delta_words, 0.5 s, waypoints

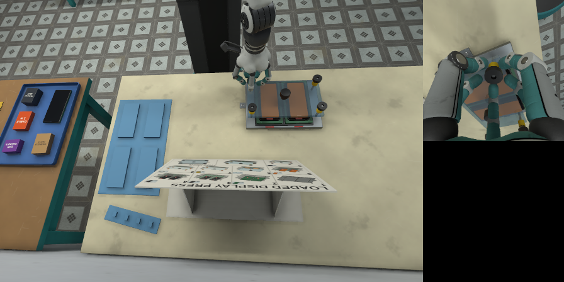R 77 657 510, 0 100 0, 98 0 19, 38, tips 0 -27 146, 25 -8 146, 16 22 146, -16 22 147, -26 -9 146. Base. Camera 739, -9 92 39, 100 10 0

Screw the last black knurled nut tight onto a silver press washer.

R away 1 ccw 59 close 1t500501500i500500500m500500500r500500500l500500500 B500500500
